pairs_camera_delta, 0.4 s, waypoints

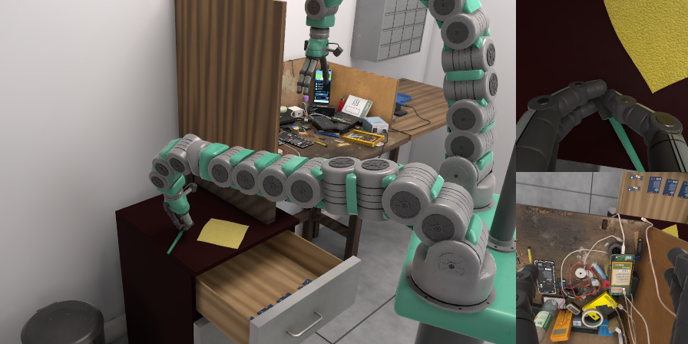R 180 -277 1601, -4 90 44, -58 34 -74, 126, tips 0 -75 146, 12 74 147, -12 74 147. L -239 170 1628, 10 71 70, 69 45 -56, 0, tips 0 9 145, 12 -4 145, -12 -11 147. Camera 1537, 4 -90 -44

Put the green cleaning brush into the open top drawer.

R: position x=+0 y=+0 z=+0 | L: position x=+0 y=-15 z=-8 rotation rx=+0.0 ry=+0.0 rz=+0.0 thumb thumb_x=+0 thumb_y=-7 thumb_z=-3 index index_x=+0 index_y=+2 index_z=-1 middle middle_x=+0 middle_y=+8 middle_z=-4
